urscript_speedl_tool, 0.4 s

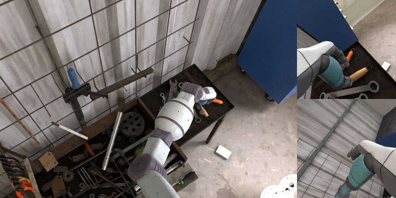R 513 662 509, -88 1 47, 47 3 88, 119, tips 21 -14 152, 30 130 154, 6 130 155. L 337 1426 726, -2 100 6, -84 1 -54, 35, tips 22 -31 153, 30 -86 154, 6 -86 155. Camera 1495, 3 89 46, 100 -3 0

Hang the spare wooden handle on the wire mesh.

speedl(in_tool([0.000, 0.000, 0.000, 0.00, 0.00, 0.00]), a=5) # right
rq_move(0) # right
set_thumb([0.000, 0.000, 0.000]) # right
set_index([0.000, 0.000, 0.000]) # right
set_middle([0.000, 0.000, 0.000]) # right
speedl(in_tool([0.009, 0.012, 0.079, -0.01, -0.01, -0.10]), a=5) # left
rq_move(181) # left
set_thumb([0.000, 0.000, 0.000]) # left
set_index([0.000, 0.000, 0.000]) # left
set_middle([0.000, 0.000, 0.000]) # left
